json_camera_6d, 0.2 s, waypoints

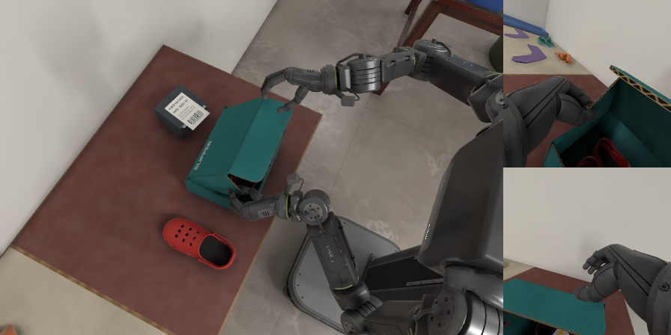R 50 -149 766, -67 57 47, -74 -60 -31, 36, tips 12 15 104, 18 64 105, 4 64 105, -10 64 102, -23 66 92. L -42 59 839, -64 -47 61, 73 -62 29, 0, tips 16 -33 104, 19 -46 106, 3 -44 105, -11 -42 101, -23 -45 91. Base. Camera 966, 6 -37 -93
{"right": {"position": [0.050, -0.149, 0.766], "rotation": [-0.105, 0.559, -0.823, -0.735, -0.601, -0.314], "gripper": 0.036, "thumb": [0.012, 0.015, 0.104], "index": [0.018, 0.064, 0.105], "middle": [0.004, 0.064, 0.105], "ring": [-0.010, 0.064, 0.102], "little": [-0.023, 0.066, 0.092]}, "left": {"position": [-0.042, 0.059, 0.839], "rotation": [-0.235, -0.631, -0.739, 0.731, -0.616, 0.293], "gripper": 0.000, "thumb": [0.016, -0.033, 0.104], "index": [0.019, -0.046, 0.106], "middle": [0.003, -0.044, 0.105], "ring": [-0.011, -0.042, 0.101], "little": [-0.023, -0.045, 0.091]}, "base": [0.000, 0.000, 0.000]}

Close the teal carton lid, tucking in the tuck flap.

{"right": {"position": [0.025, -0.110, 0.751], "rotation": [0.020, 0.677, -0.736, -0.802, -0.428, -0.417], "gripper": 0.036, "thumb": [0.013, 0.016, 0.104], "index": [0.018, 0.065, 0.105], "middle": [0.004, 0.063, 0.105], "ring": [-0.010, 0.064, 0.102], "little": [-0.023, 0.065, 0.092]}, "left": {"position": [-0.042, 0.059, 0.840], "rotation": [-0.236, -0.631, -0.739, 0.734, -0.614, 0.290], "gripper": 0.000, "thumb": [0.019, -0.046, 0.099], "index": [0.017, -0.036, 0.101], "middle": [0.004, -0.039, 0.103], "ring": [-0.010, -0.042, 0.102], "little": [-0.023, -0.045, 0.091]}, "base": [0.000, 0.000, 0.000]}
